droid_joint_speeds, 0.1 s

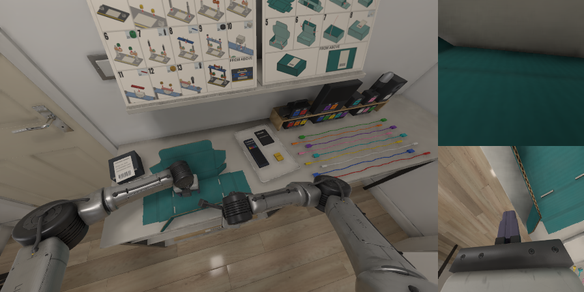R joints 49 33 -79 131 49 -98 16, 339 -77 58, 13 8 -99, 95 -29 10, 0. L joints 70 24 -96 96 70 -78 72, 484 59 15, 0 0 -100, -5 -100 0, 70. Torso joints 389. Base. Head -14 54. Camera 232 -17 669, 57 -14 -81, -24 -97 0

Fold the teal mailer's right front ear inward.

[-0.23, 0.16, 0.26, 0.00, 0.15, 0.21, 0.41, 1.00, 0.04, 0.12, 0.03, 0.27, -0.02, -0.10, 0.26, 0.25, 0.001, 0.000, 0.000, 0.00, 0.00, 0.00]
